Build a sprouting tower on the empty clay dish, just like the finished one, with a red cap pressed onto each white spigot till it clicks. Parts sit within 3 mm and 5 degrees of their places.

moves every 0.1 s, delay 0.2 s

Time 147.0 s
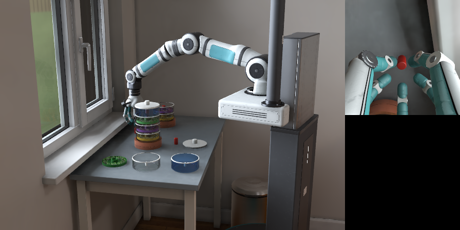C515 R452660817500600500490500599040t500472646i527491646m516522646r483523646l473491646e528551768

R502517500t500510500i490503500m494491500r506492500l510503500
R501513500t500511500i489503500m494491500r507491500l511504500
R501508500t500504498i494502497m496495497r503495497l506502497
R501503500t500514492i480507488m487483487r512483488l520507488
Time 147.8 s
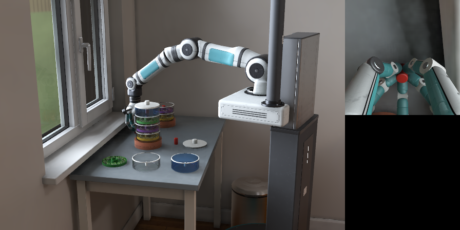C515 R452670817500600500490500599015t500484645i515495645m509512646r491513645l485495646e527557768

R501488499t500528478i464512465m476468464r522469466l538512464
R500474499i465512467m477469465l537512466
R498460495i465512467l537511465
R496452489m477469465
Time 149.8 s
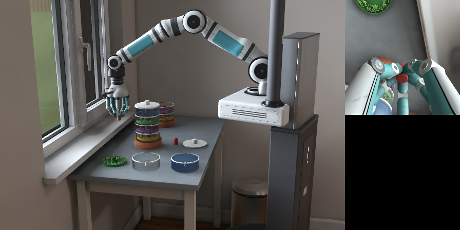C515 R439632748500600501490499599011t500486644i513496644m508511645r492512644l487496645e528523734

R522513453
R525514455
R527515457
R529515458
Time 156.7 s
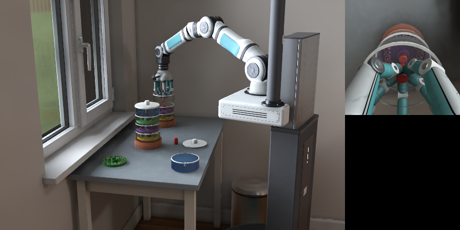C515 R489633855500600500490500599011t500486644i513496644m508511644r492512644l487496644e550533782

R499508499
R499510499
R500508499
R501506499
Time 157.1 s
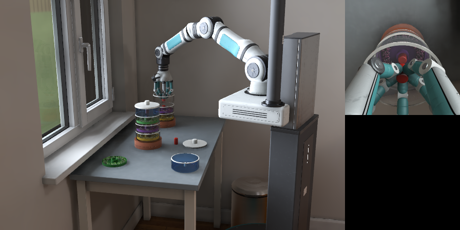C515 R489635855500600500490500599011t500486644i513496644m508511645r492512644l487496644e549534782

R501505499
R501503499
hold
hold
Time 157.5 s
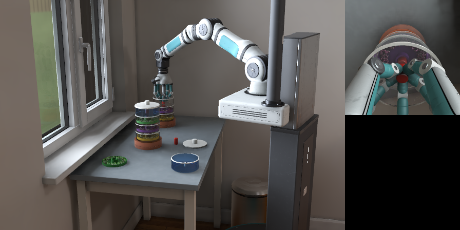C515 R489638855500600500490500599011t500486644i513496644m508511644r492512644l487496644e549535783

R501499500t500517489i476508482m484479481r514479482l525508482
R501498500t500503499i495502498m497496498r503496498l505502498
Rt500499500i501500500m500501500r500500501l500500501
Rr500501500l500500499
Rt500500499i500500499m500500499r500500499l500500499
Rt500500499i500500499m500500499r500500499l500500499
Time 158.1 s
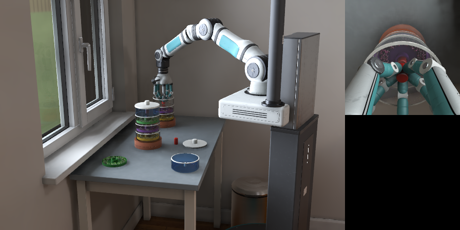C515 R489638855500600500490500599015t500484645i515495645m509512646r491513645l485495646e549535783

Rt500497499i503499499m502502499r498502499l497499499
Rt500490500i509497500m506509500r494508500l491497500
R501499499t500486501i513496501m508512501r491511501l486495501
R501499498t500490502i510497502m506509502r493509502l490496502
Ri506498502r496505502l494498502
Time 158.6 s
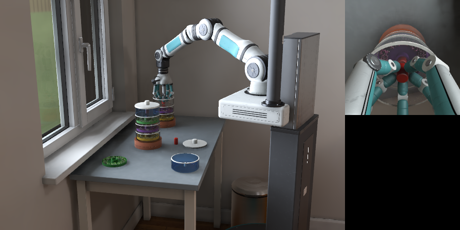C515 R489638855500600500490500599031t500475645i522493644m514519645r487519645l478493645e549535783

hold
Rt500500501
hold
R501493500t500497500i504499500m502503500r498503500l497499500
R501482500
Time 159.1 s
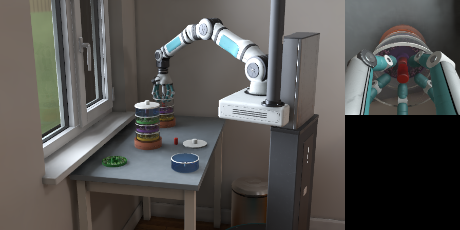C515 R489638855500600500490500599043t500471646i528491646m517524646r483524647l472491647e549535782

R500473498501500501500t500497500r498502500l497499500
R500470495503500503500
R497470487507500506500
R494470476510500509500
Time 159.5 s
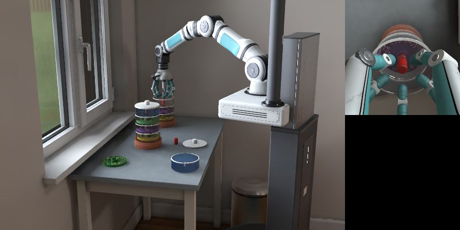C515 R489630854499600501490499599049t500468646i531490646m519526646r481526647l469490647e550532781

R491472466512500511500
R490475462512500513500
R489479459511500514500
R488483458511500515500
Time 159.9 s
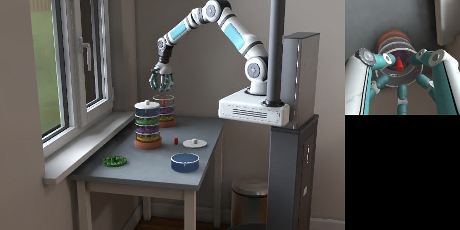C515 R485618844485597517491482598049t500467647i531490646m519526646r481526647l469490647e556514769

R487485457510499515500
R487486455509499516500
R486487452507499516500
R485489451505498516500
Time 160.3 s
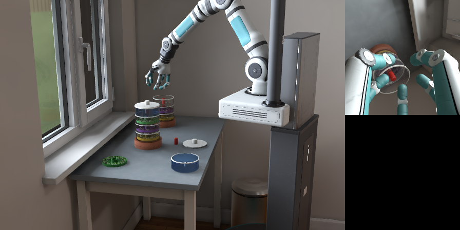C515 R478611826464588532497465593049t500467647i531490646m519526646r481526647l469490647e564499753

R486491455503497514500
R489494463501498510500
R490495468499498507500
R489496467498499506500
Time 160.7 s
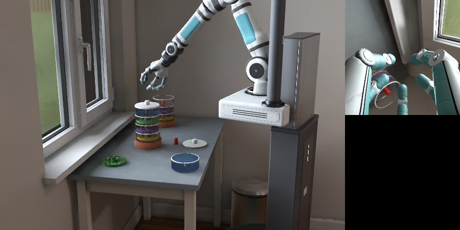C515 R471606806445575537503458591049t500467647i531490646m519526646r481526647l469490647e570493741

R487496459497498506500
R485496452496497505500
R483497449494497504500
R482499448493497503500
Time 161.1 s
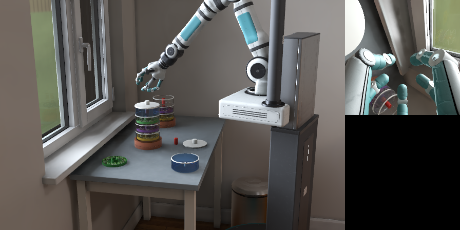C515 R465605788437571532504462592049t500467647i531490646m519526646r481526647l469490647e572491735

R483501448493497503500
R483503448493497503500
R483506449493496502500
R483508449492496502500
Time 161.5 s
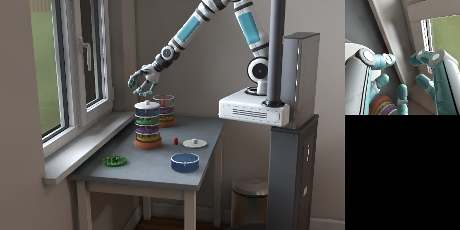C515 R458605768433571523502470595049t500467647i531490646m519526646r481526647l469490647e571491731

R484511450492497501500
R484514451493497499500
R484518452493497496500
R485519456493497494500
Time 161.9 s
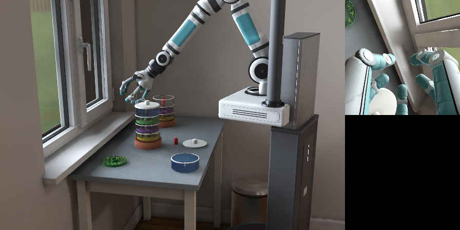C515 R450610747431572513498481598049t500467647i531490646m519526646r481526647l469490647e565493728

R490514469495498494500
R495509482497499495500
R498506488499500496500
R498506489499500496500
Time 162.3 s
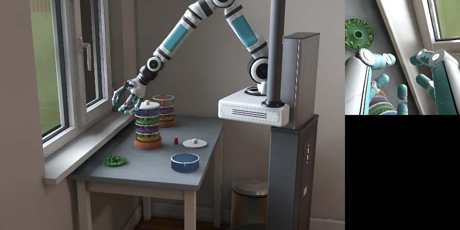C515 R444618731437578504494490599049t500467647i531490646m519526646r481526647l469490647e556497724

R497507489499500496500
R497507489499500496500
R497507489499499496500
R495515484498499493500
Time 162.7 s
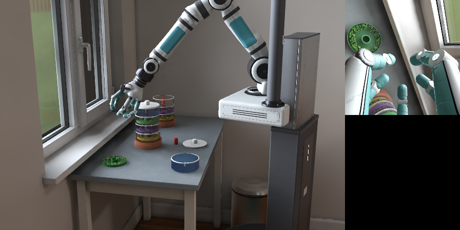C515 R442621726442581502493492599049t500467647i531490646m519526646r481526647l469490647e553499723

R492527476498500487500
R490536474498500483500
R491539476499499482500
R493540481499499482500
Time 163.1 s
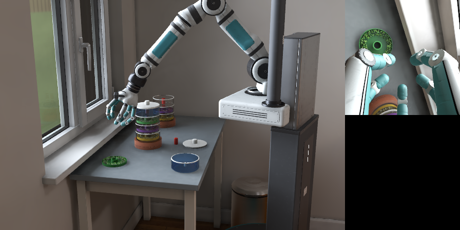C515 R439631718455589500491496600049t500467647i531490646m519526646r481526647l469490647e545504720

R495541486500500482500
R496541491501500483500
R498540493501500484500
R499534496500500487500
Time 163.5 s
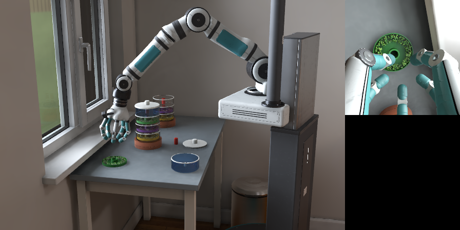C515 R437649710481598499490499600049t500467647i531490646m519526646r481526647l469490647e529521716

R500524499500500491500
R500513500500500495500
R501504500
hold
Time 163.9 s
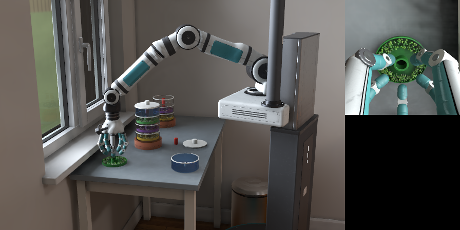C515 R436663708499600500490500599049t500467647i531490646m519526646r481526647l469490647e519538715

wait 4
R501498501
hold
hold
R501500500
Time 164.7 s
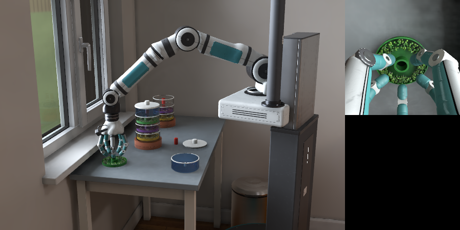C515 R436664709500600500490500599049t500467647i531490646m519526646r481526647l469490647e518540715

R501505500t500504500i497501500m498497500r502497500l504501500
R502510500t500507500i494502500m496494500r504494500l507502500
R503513500t500510500i491503500m494492500r506492500l510503500
R502513500t500505500i490503500m494492500r506492500l507502500
R502510500t500505500i495501500m497496500r503496500l505502500
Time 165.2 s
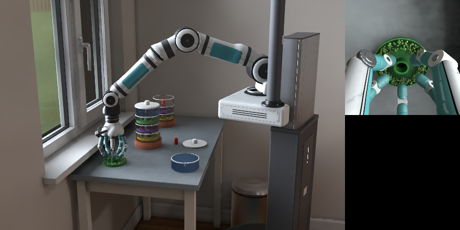C515 R436666709500600500490500599044t500470647i530491646m518525647r482524647l471490647e518541715

R501506500t500504500i495501500m498497500r503497500l504502500
Rt500504499i496501498m497496498r503496498l505502498
Rt500511494i485505492m490487491r510487491l516505491
Rt500517490i477508485m485479484r515479484l524508484
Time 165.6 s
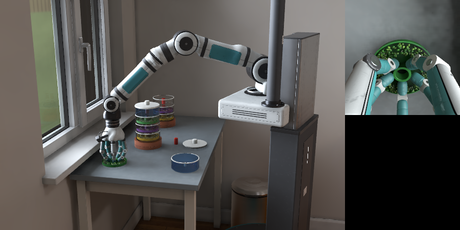C515 R437671708500600500490500599028t500478647i522493647m513518647r487518647l478493647e517544715

R501499501t500515491i480507488m487482487r513482487l521507487
R501497501t500514492l520506488
R501486502t500515491i479507487m487482487r513482487l521506487
R500474506t500516491m486481486r513481486l522506486
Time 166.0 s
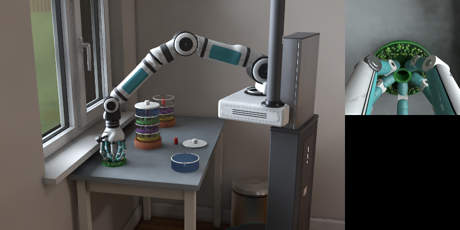C515 R437671708500600500490500599024t500480646i519494645m512516645r489516645l481494645e516545715

R498464517i478507486r513480486l523506486
R495460530i478508486m485480485r513480485
R493461540
R494467545
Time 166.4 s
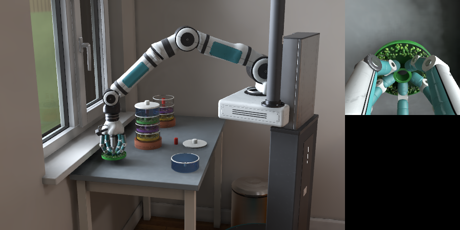C515 R436662712500600500490500599023t500480645i519493645m512516645r489516645l481494645e519539717

R495472548
R496475550
R497477551
R499479552501500500500
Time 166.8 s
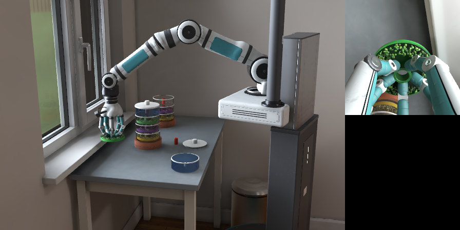C515 R433648731500600500490500599023t500480645i519493645m512515645r489516645l481494645e521533726

R502481552m484482485r512480486l523505486
R504482553
R506482553
R508484553
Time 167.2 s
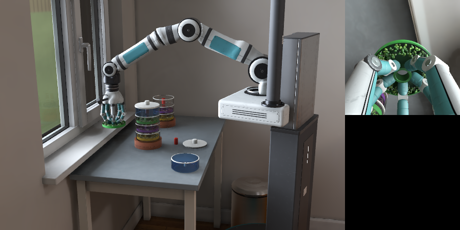C515 R432639753500600500490500599023t500480645i519493645m512515645r489516645l481494645e523532736

R511485552
R513486552
R516487552t500517490i478509485
R519488552
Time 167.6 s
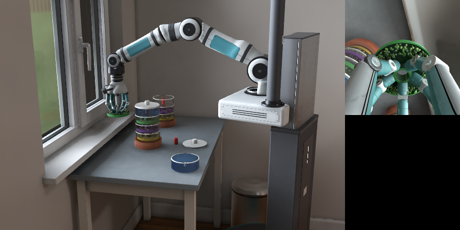C515 R435632776500600500490500599023t500480645i519493645m512516645r489516645l481494645e526532746

R522489551
R523489550
R526490549
R528491547
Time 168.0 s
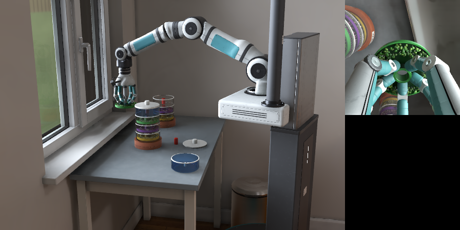C515 R443627799500600500490500599023t500480645i519494645m512516645r489516645l481494645e530532756

R531492546
R533493545m484481485r513479486
R535494544
R536495542
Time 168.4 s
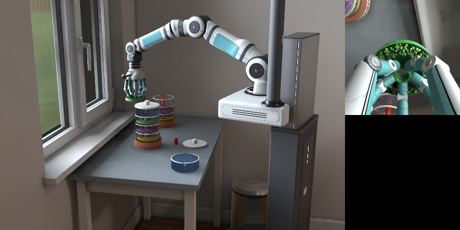C515 R455624820500600500490500599023t500480645i519494645m512516645r489516645l481494645e536531765

R538496541i478509486r513479485
R540498540
R541501538
R540504534
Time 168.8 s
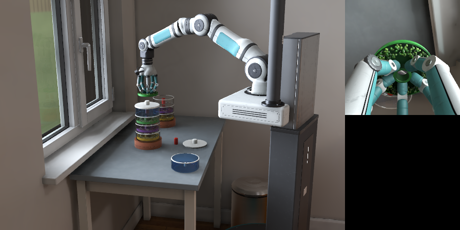C515 R470622838500600500490500599023t500480645i519494645m511516645r488516645l481494645e543529773

R532507526
R522509517
R511506508
hold
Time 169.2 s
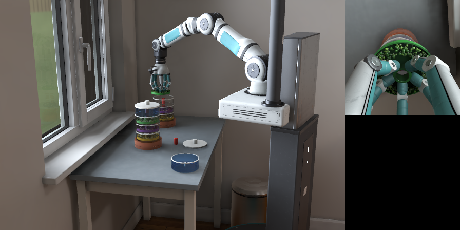C515 R487624853500600500490500599023t500480645i519494645m511516645r488516645l481494645e550529779

hold
hold
R501499499
R501500499
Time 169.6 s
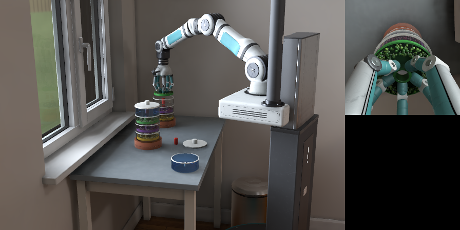C515 R489626855500600500490500599023t500480645i519494645m511516645r488516645l481494645e551530780

R500505499
R499511499
R500512499
R501510499
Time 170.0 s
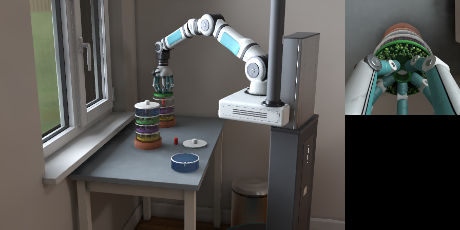C515 R489628855500600500490500599023t500480645i519494645m511516645r488516645l481494645e551530781

R501512499
R501515499
R501516500
R501514500
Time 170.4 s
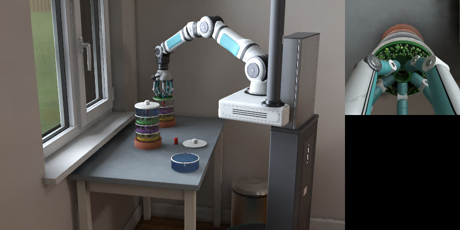C515 R489635855500600500490500599023t500480645i519494645m511516645r488516645l481494645e550533782

R501510499
R501506499
R501503499
hold
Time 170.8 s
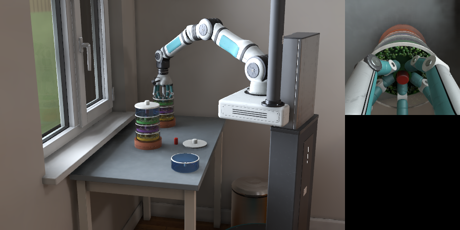C515 R489639855500600500490500599023t500480645i519494645m511516645r488516645l481494645e549535783

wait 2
Rt500513493i483507491m488485490r510484490l517505491
R501499500t500505498i494502497m496495497r504494497l506502497
Rt500499500i501500500m500501500r499500500l500499500
hold
Rt500499499m500500499r500500499l500500499
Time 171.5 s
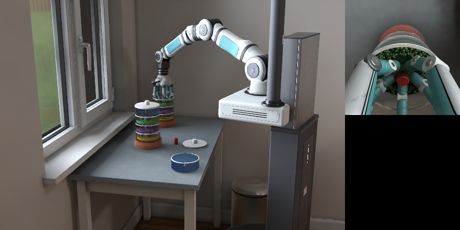C515 R489640855500600500490500599024t500480646i519494645m512516646r488516646l481494646e549536783

Ri500500499m500500499r500501499l500500499
Rt500498500i502499500m502502500r498502500l497499500
Rt500496500i504499500m503504500r497504500l496499500
Ri505499500l495498500
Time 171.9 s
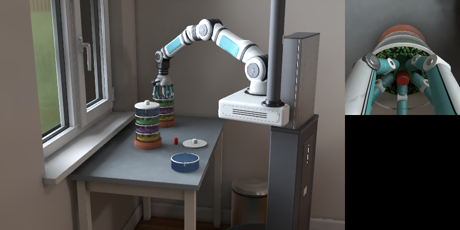C515 R489640855500600500490500599027t500477645i521493645m513517645r487517646l479493646e549536783

R500494499t500498500i505498500m503504500r497504500
R500485499m503504501r497504501l495498501
R501475499i502499501r498503501l498499501
R502469498502500501500t500498501m501501501
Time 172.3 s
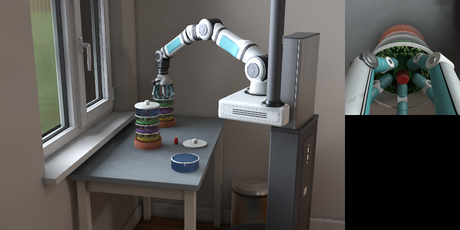C515 R489638855500600500490500599035t500474645i525492645m515521645r485520645l475492645e549535783

R503470492504499503500
R504476482507498506500i500500501l500500501
R506482473510498509500m500500501l499500501
R509491466511497510500i501500501
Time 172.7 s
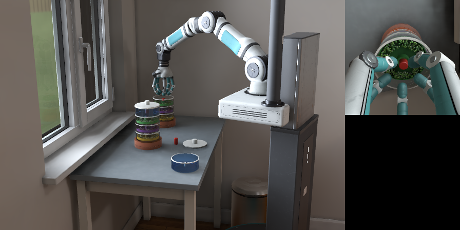C515 R489627853497600505489495599039t500473646i526491646m516523646r483522646l474491646e552527779

R510498461511497510500t500499500
R511506456511496510500r500501501
R512510452511495510500
R512514450509494509500
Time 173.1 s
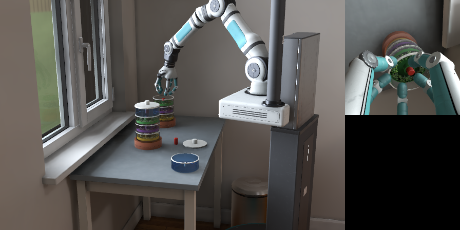C515 R492624838481596521487476596040t500472646i527491647m517523647r483522646l473491647e560508765

R512516450507493507500
R512519451504493504500
R512520452501494502500
R511521453499494499500
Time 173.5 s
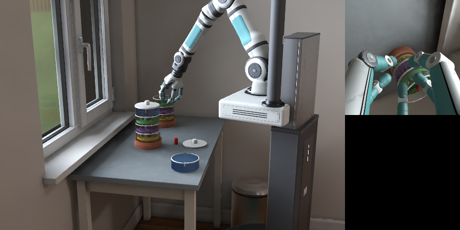C515 R496630817468590531482462591041t500472646i527491647m516523647r483523647l473491647e566498753

R510522453496493496500
R509524453494494492500
R509525455491494489500
R508524458490494487500
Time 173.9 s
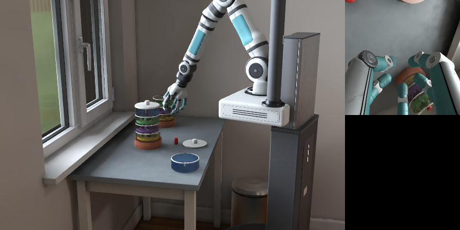C515 R501640796468591525472466590041t500471646i527491647m516523647r483523647l473491647e566497748

R507524461490495486500
R506525467490496486500
R506525472491497486500
R504522480493498489500
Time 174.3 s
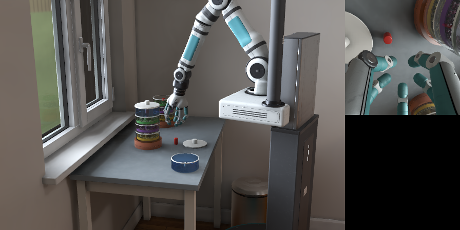C515 R504651778485598510460485590041t500471646i527491647m516523647r483523647l473491647e558500746

R503517488495499493500
R502510495
R502503499499500499500
hold
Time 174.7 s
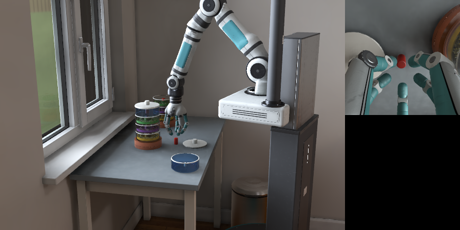C515 R506660770500600500456500590041t500471646i527491647m516523647r483523647l473491647e549507748

R501499501
hold
hold
R501506501t500502500i497501500m498497500r502497500l503501500
R502514501t500506500i494502500m496495500r504494500l506502500
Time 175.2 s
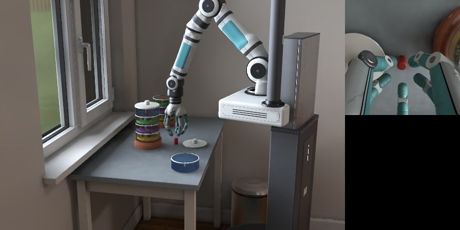C515 R506660770500600500456500590041t500471646i527491647m516523647r483523647l473491647e548508748

R502517501t500509500i491503500m494492500r506492500l510503500
R501516501t500511501i489503500m493491500r507491500l511504500
R501512501t500510500i494502499m496495499r504495499l506502499
R501508500t500505500i494502499m496495499r504495499l506502499
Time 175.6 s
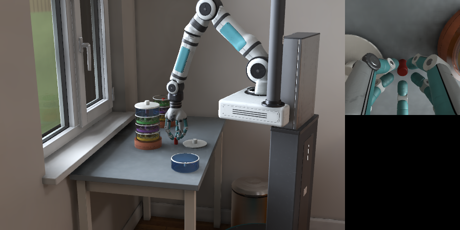C515 R506666770500600500457500590028t500478646i521493647m513517647r487518647l479493647e545511750

R501504500t500502499i497501499m498497499r502497499l503501499
Rt500507496i488504494m492489494r507489494l512504494
Rt500515491i480507487m487481486r513482487l521507487
Rt500519488i476508483m484478482r515479482l525508482
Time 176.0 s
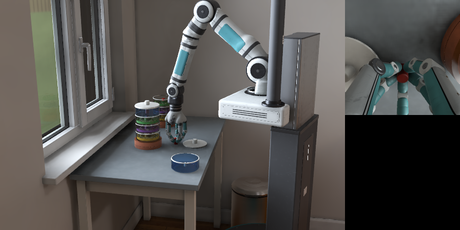C515 R506670770500600500457500590016t500484647i515495646m509513647r491513647l485495647e542514751

Rt500518489i477507484m486480483r514481484l525507483
Ri479507486m485482484r513480484l525506483
Ri478508485r513480484
Rm484481483r514479483l526505482
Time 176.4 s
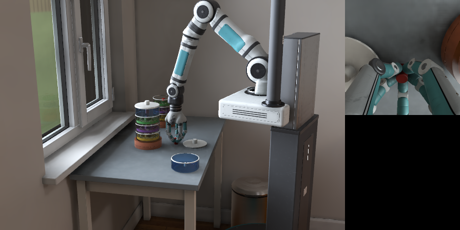C515 R506670770500600500457500590012t500485646i513495645m509511646r492512646l485496646e542514751

Ri478508484
hold
hold
R502490497
R503481491
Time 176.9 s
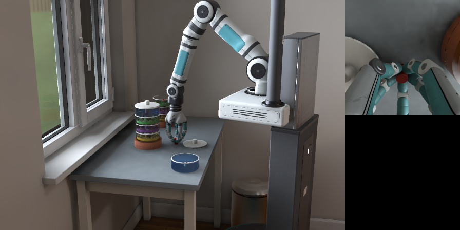C515 R506670770500600500456500590012t500485646i513495645m508511646r492512646l486496646e542514751

R504476477
R505477463t500518489r513479483l527505481
R506481455
R507486453
